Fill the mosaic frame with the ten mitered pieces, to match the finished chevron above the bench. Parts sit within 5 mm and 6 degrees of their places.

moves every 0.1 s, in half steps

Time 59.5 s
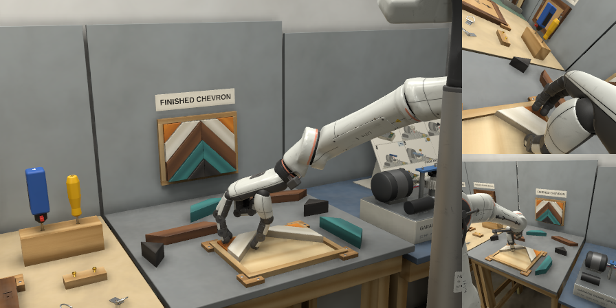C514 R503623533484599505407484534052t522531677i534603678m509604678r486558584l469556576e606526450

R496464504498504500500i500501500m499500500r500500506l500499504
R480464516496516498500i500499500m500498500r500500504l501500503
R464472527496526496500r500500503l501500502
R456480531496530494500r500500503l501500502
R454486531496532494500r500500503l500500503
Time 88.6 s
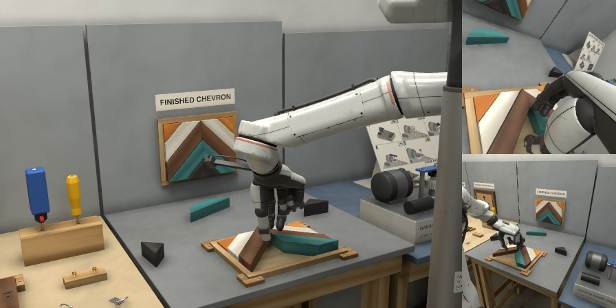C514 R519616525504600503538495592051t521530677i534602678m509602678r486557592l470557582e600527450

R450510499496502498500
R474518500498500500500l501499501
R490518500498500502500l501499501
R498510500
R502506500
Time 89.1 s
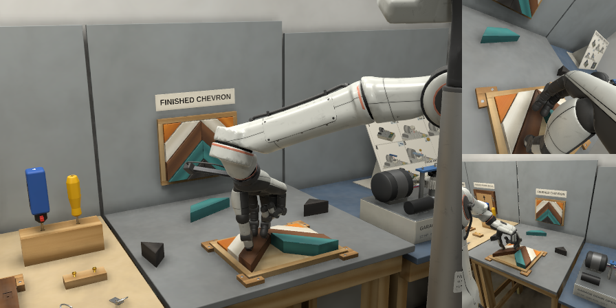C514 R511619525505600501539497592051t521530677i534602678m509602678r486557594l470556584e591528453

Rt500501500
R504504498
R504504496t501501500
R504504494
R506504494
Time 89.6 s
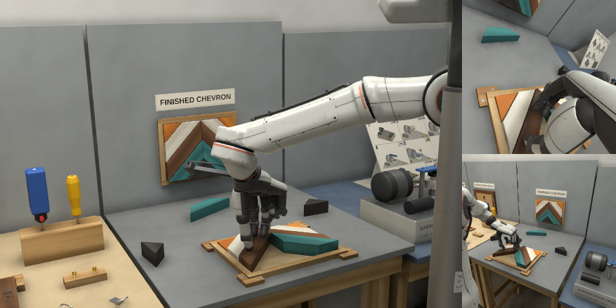C514 R511620524504600500539498592049t522532676i534602678m509602678r486557594l470556584e592528453

Rt500499500
Rt499498500
hold
Rt498497500
R504502500
R502486502500498498500t498497501
R500470508500496498500t498497501
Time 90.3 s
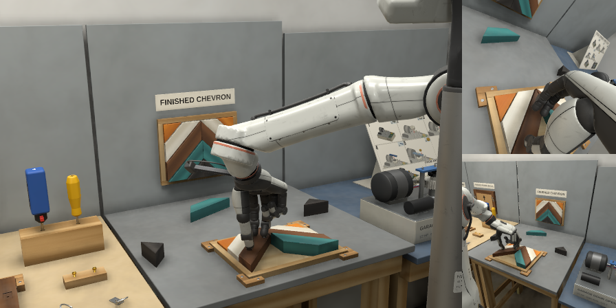C514 R511618525505600500539498592052t521529677i534602678m509602678r486557594l470556584e592528453

R493466532500486500500t500500501
R483474560500472502500t501501500
R473486582498462502500
R468492599498456502500
R466494607500452504500
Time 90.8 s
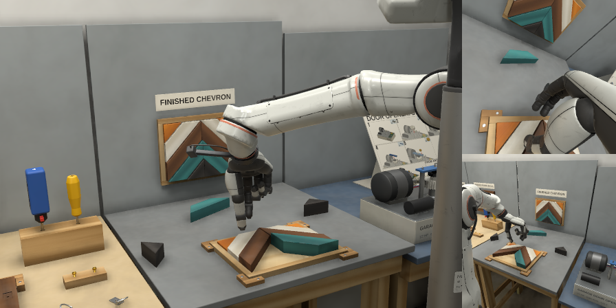C514 R504613545504600499507501600051t521530677i534602678m509602678r486557594l470556584e590529457

R466494609502450506500
R466496607502452506500
R466498609502452506500
R466500609502452506500
R466502609504452506500
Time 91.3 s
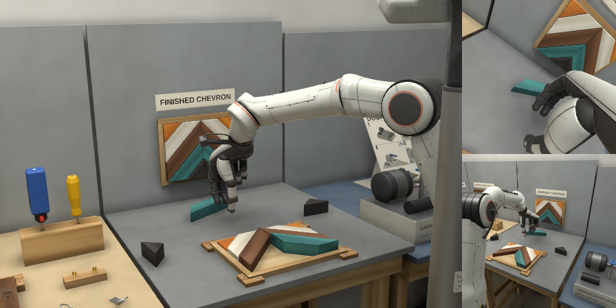C514 R493613574503600499461502592051t521530677i534602678m509602678r486557594l470556584e583534471

R468504611504452508500
R470506604502456508500
R473506590502462506500
R477508572504468506500
R485512548504478506500
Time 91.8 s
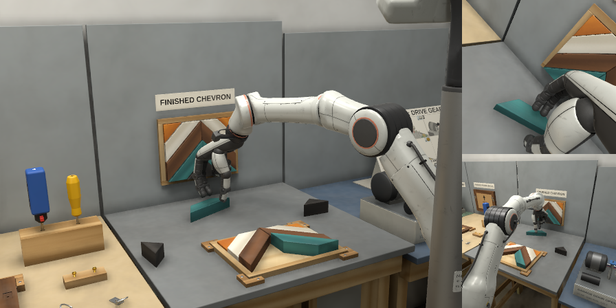C514 R485616599500600500430500571051t521530677i534602678m509602678r486557594l470556584e574550494

R492514528502488504500
R496510512
hold
hold
R502496498500500502500
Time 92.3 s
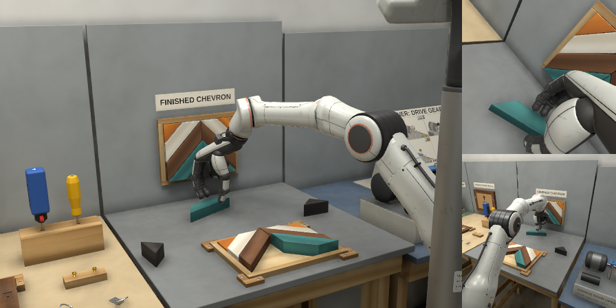C514 R484618601499600500428499569051t521530677i534602678m509602678r486557594l470556584e573554497

hold
hold
R490500498
R478502496502498500500
R476506494
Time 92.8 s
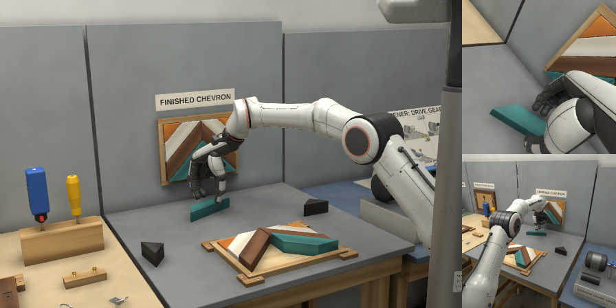C514 R481618601498600501427498568051t521530677i534602678m509602678r486557594l470556584e571555498

R482508496
R492512498
R500518498500500502500
R502518498
R502512498
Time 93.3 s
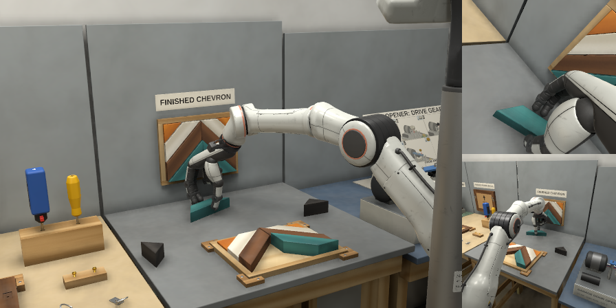C514 R479623601498600501427498568051t521530677i534602678m509602678r486557594l470556584e570556499

hold
hold
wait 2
Rt500504500i500497500m500497500
Rt500506500i500494500m500495500
Rt500506500m500495500
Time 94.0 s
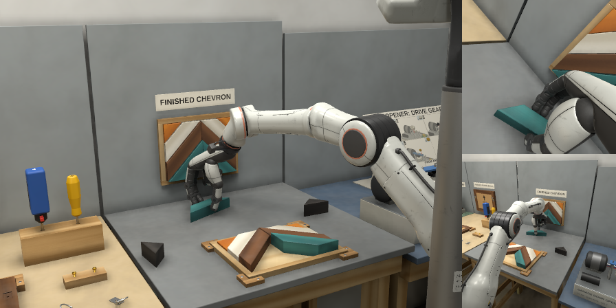C514 R479623601498600501427498568045t522533677i534599678m509600678r486557594l470556584e570556498

Rt500505500i500494500m500495500
Rt500505500i500494500m500495500
Rt500502500i500499500m500499500
Rt500506498i499498499m500499499r500500498l500500499
Rt501510497i499497498m500497498r500500496l500500496
R502496498t501511497i499495498m500496498r500500496l501500496
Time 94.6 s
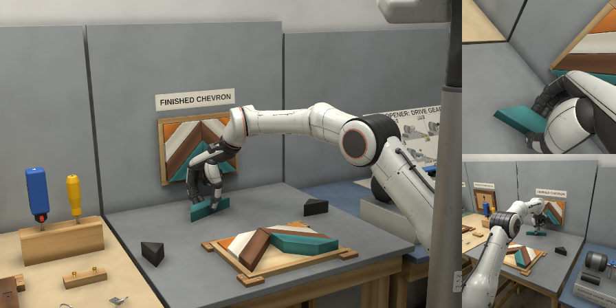C514 R479623601498600501427498568038t522537677i534596678m509596678r486557592l470556583e570556498

R502478498r500500496l501501496
R504458498m500495499r500500496l501501496
R508438488502510500500r500500496
R514430476500522500500r500501496l500501497
R519442458500536502500r500501496l500501497
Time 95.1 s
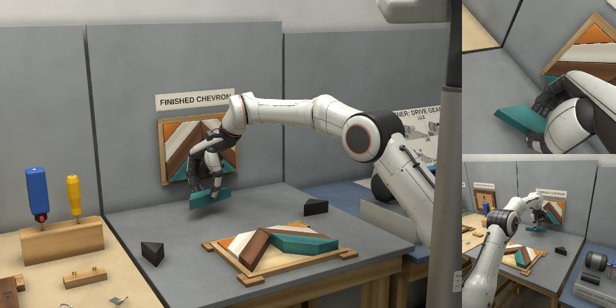C514 R480612598497600501433497574037t522537676i533596678m509596678r487557586l470557577e571552495

R527468444500546502500
R529486436500552500500r499501496l500501497
R529492436500554500500
R529494434500556500500
R533494427500560498500r500502499l500501499
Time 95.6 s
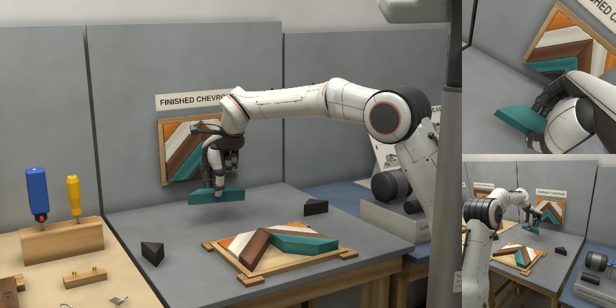C514 R488608582496600503476496597037t522537676i533596678m509596678r486558581l469559573e577539477

R535494425500564498500
R535494427500564500500
R537494427498564500500r499502499
R535494427498562500500
R535498425496564500500
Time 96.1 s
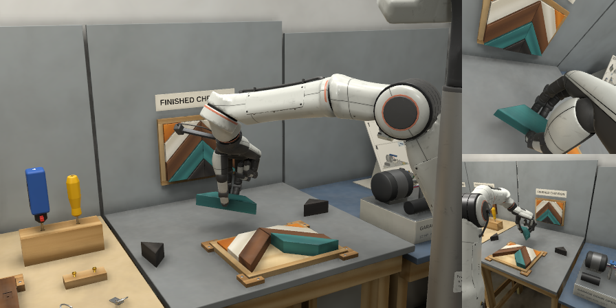C514 R497607563495600506536496593037t522537676i533596678m509596678r486561580l469560572e578535467

R535500425496564500500
R535500425496564500500
R537504425496564502500
R537504427496564502500
R537504425496564502500
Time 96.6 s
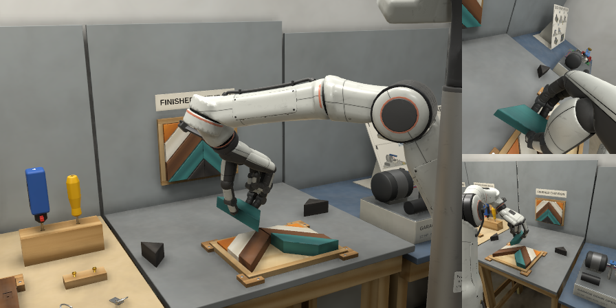C514 R506607543495600508583500555037t522537676i533596678m509596678r485561580l469560572e575536465

R535504427496564502500
R535504427494564502500
R535506425494564504500
R537506427496562504500
R535504433496558504500
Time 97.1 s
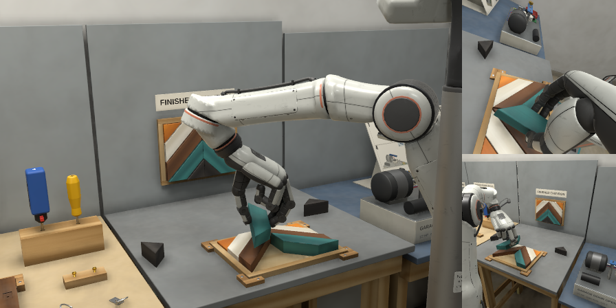C514 R515608523495599510600505498037t522537676i533596678m509596678r485561580l469560572e576535463

R529506442494552504500
R523510454494540502500
R516516470496526500500
R510516484498514500500
hold
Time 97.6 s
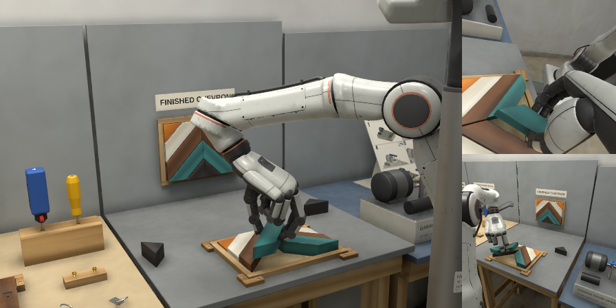C514 R520611513496599510594507466037t522537676i533596678m509596678r485561580l469560572e579533462

R504500498
hold
hold
R500510500498498502500
R498522502
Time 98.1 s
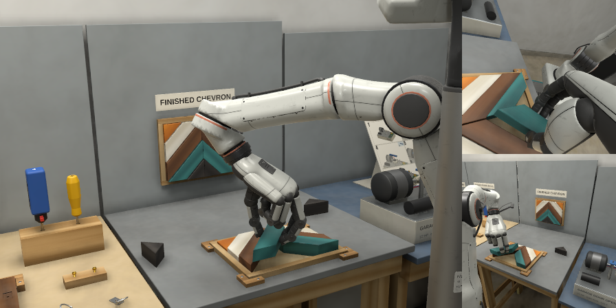C514 R520613513495600508594507467037t522537676i533596678m509596678r485561580l469560572e579533463

R498528500498498500500
R500524500
R502514506
R502506514
R502502512
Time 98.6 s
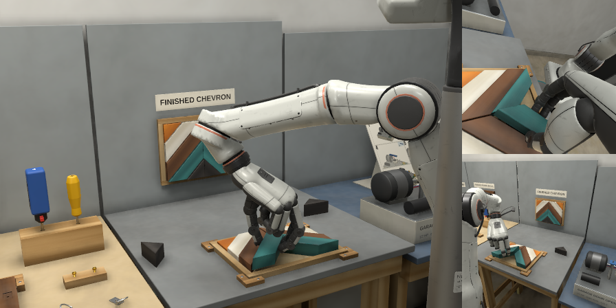C514 R520618515496600507594506467037t522537676i533596678m509596678r485561580l469560572e577534464

R502502506
R502506500
R502508500
R502508500t500509498m499494497
R502508498
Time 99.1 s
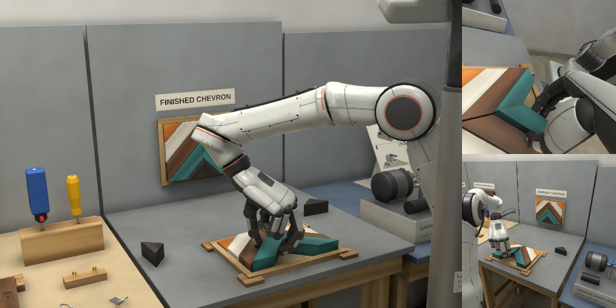C514 R520620515496600508594506467037t522537676i533596678m509595677r485561580l469560572e577535465

hold
hold
Rm500496499
hold
Rt500507499i500497500m500497499
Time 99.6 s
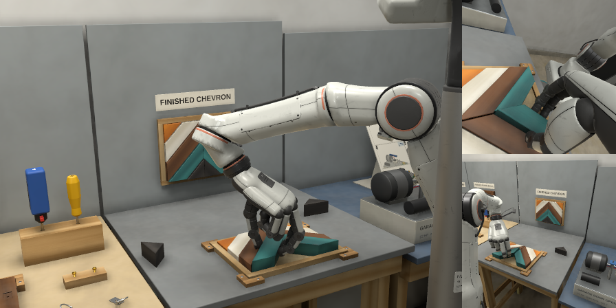C514 R520620515495600508594507467037t522537676i533596678m508596677r485561580l469560572e577535465

R500500500t500502500i500499500m500499500
R496500500500500500500t500499500i500501500m500500499
R494500502t500498500m500501500
R494500502t500497500i500501500m500501500
R496498502t500497500i500502500m500502500
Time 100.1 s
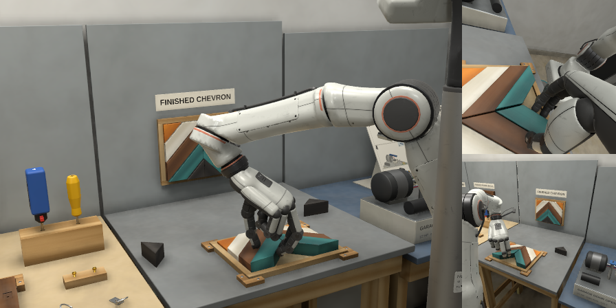C514 R519620516495600508594507467042t522536676i534598678m509598678r485561580l469560572e576535465

Rt500495500i500503499m500503499
R500496500i500503499
R504492498m500502500
R506478500500498500500m500501500r501500500l499500500
R508466506500494500500i500499500r501499502l499499502
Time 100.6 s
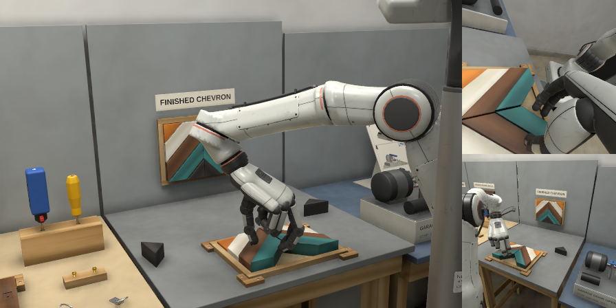C514 R519617516495600508595507468049t522532676i534602677m509602677r486561580l468559572e576535465

R516466524500480498500i500500501m500500501r501498506l500498505
R527476542500464496500t500499500r500498505l501497508
R533486555502452496500m500500501r499498509l501499504
R537492565502444494500l502497505
R541492569502440494500m500501500r500499506l502498504
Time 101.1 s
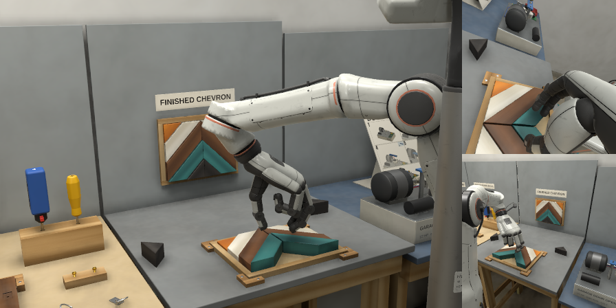C514 R526613530496600505600504509050t521531676i534602678m509602678r486557591l469555581e582533463

R541494569502438494500r500500503
R543494569504438494500r500500502l500500502
R541494569504438496500l500501502
R541496569504438496500r500500501
R543498569504438496500
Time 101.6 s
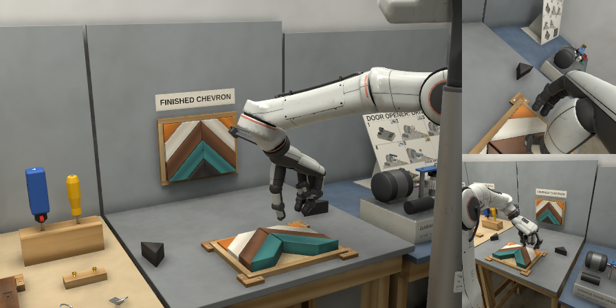C514 R538612549497600503577500564050t521531676i534602678m509603678r486557593l470555584e594528458

R541498569502438496500
R541500569502438498500
R543502567504440498500
R543502569504438498500
R541502567504440500500
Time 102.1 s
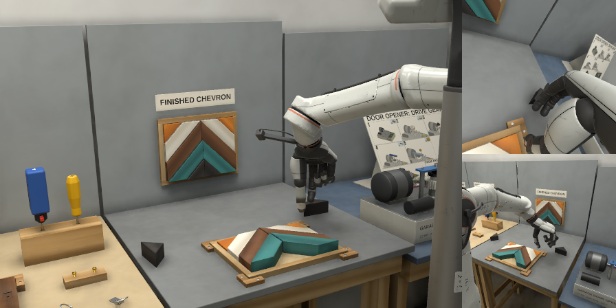C514 R549613568499600501528500596050t521531676i534602678m509603678r486557594l470555585e604527453

R541504565502442500500
R539502557504450500500
R535502553504456500500
R531502550504460500500
R531504552502464502500
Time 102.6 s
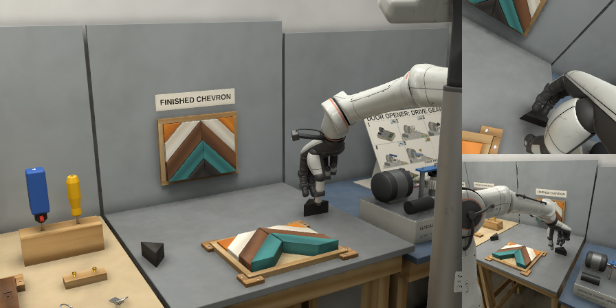C514 R557614583499600500483500598050t521531676i534602678m509603678r486557594l470555585e605527457

R533508551502466502500
R529510546502474502500
R523510534502484502500
R514506518
hold
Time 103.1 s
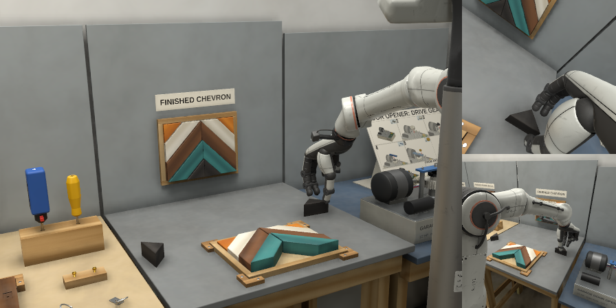C514 R563616593499600500466499594050t521531676i534602678m509603678r486557594l470555585e605529466

R500498498502500500500
hold
R500498500t500501500i500497500m500498500
R492500502i500499500m500499500
R482502504t500505499i500497499m500497499r500500498l500500498
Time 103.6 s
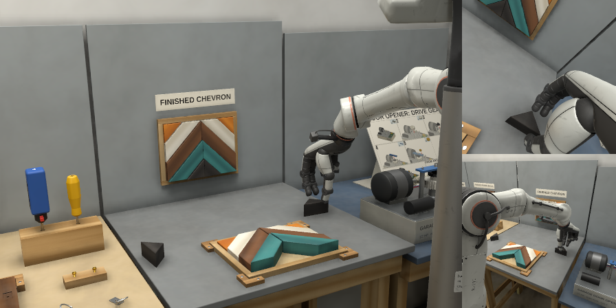C514 R561617593499600501465499594048t522532676i534600678m509601678r486557594l470555584e605529466

R480504506502500500500t500503500i500499500m500497500r500499500l501500500
R486504506t500501500i500498500m500499500r500499500
R492510502t500498501i500500501m500500501r500500501l500500501
R498518498t500500501m500499500
R502520498t500505499i500498499m500497499r500501498l500500498
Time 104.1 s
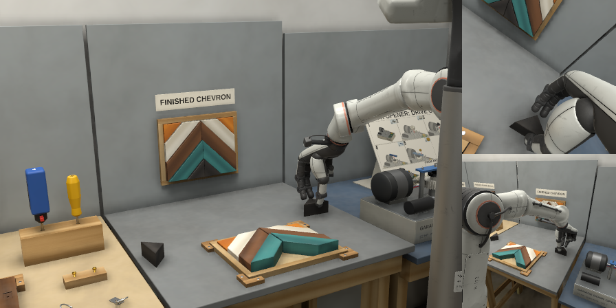C514 R558620594499600502465498594044t522533677i534599678m509599678r486557594l470555584e603529468

R502514498t500501500i500500499m500499500r500501500l501500500
R502508498r500500501
Ri500501501l500500501
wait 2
Rt500502500i500497500m500498500
Rt500505500i500494500m500495500
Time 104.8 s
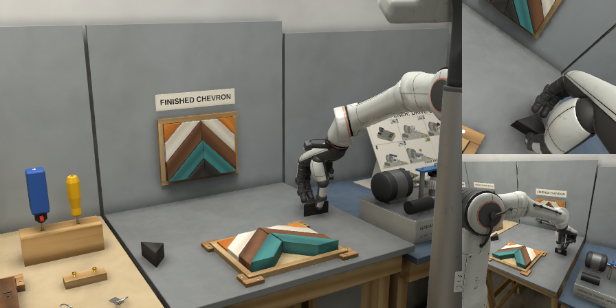C514 R559622594499600502465498594042t521535677i534598678m509598678r486557594l470555584e603529469

Ri500494500m500495500
Rt500504500i500494500m500495500
Rt500504500i500494500m500495500
Rt500504500i500494500m500495500
Rt500501499i500498499m500499499
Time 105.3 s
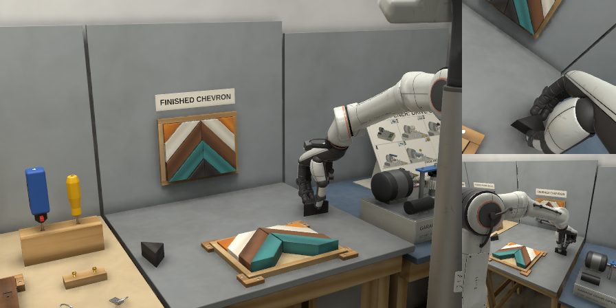C514 R558622594499600502465498594030t522539677i534589679m509591679r486557594l470555584e603529469

Rt500505499i499498499m500499499r500500497l501500498
R500496498r500500496l501501496
R500482498t500506499i499497499m500498499r500500496
R502464498r500500496l500501496
R500444490500506500500r500500496l500500497
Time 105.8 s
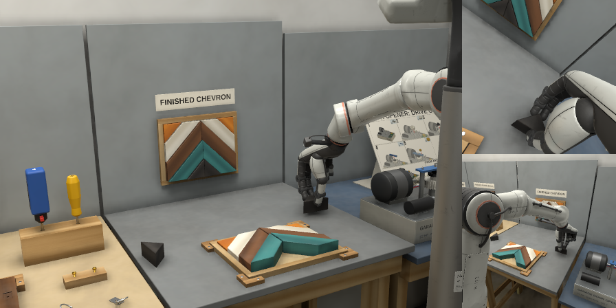C514 R558618594499600502465498594029t521540677i534589678m509591678r486557589l470556580e603529468

R496432480500514500500r500501496l500501497
R489444464502524502500
R485468448502536502500t501505499r499502498l500501498
R481482440502542502500
R481488438502544504500
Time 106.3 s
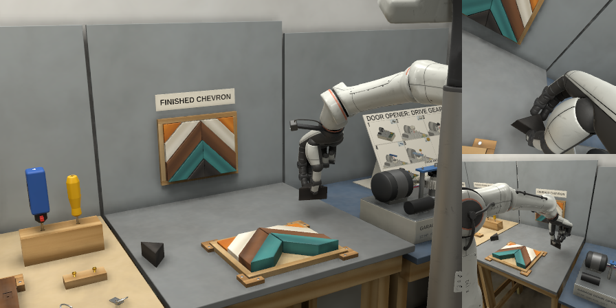C514 R555607584498600504492496600029t521540677i534589678m508591678r486559585l469558576e605527456

R481494436502546504500
R477496428502550504500
R475496422502556504500
R475494420500558506500
R475496418500560506500
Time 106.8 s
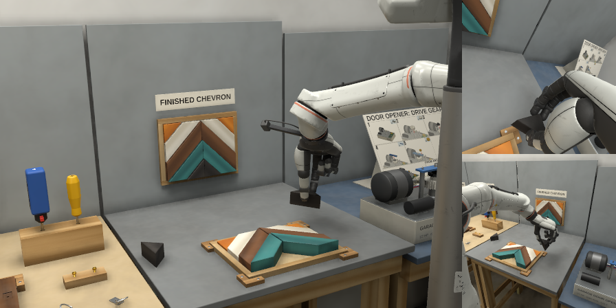C514 R549606565495599509541494591029t521540677i534589678m508591678r486559585l469558576e607526448

R475496418498560506500
R475500420496558508500
R477502420496558508500
R477504420496558508500
R475504418496558510500
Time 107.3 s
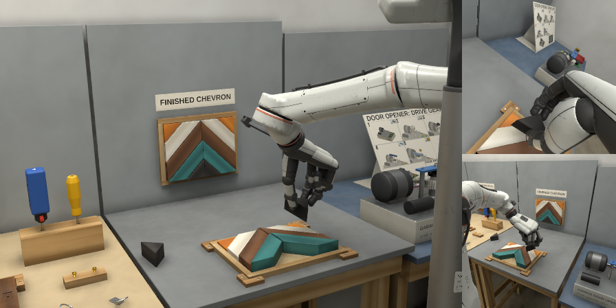C514 R542605543493599514584498554029t521540677i534589678m508591678r486559585l469558576e602526451

R475506418496558510500
R477506418496558510500
R477506418496558512500
R477506420494556512500
R477504422494556512500
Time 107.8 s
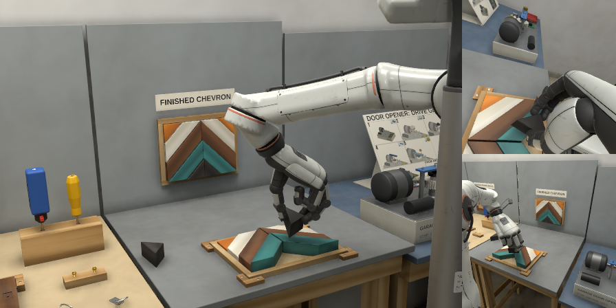C514 R534606522492598518600508502029t521540677i534589678m508591678r486559585l469558576e596528453

R479506430496550512500
R483508440496542510500
R489514458496530508500
R496520476496518506500
R500516488496508504500
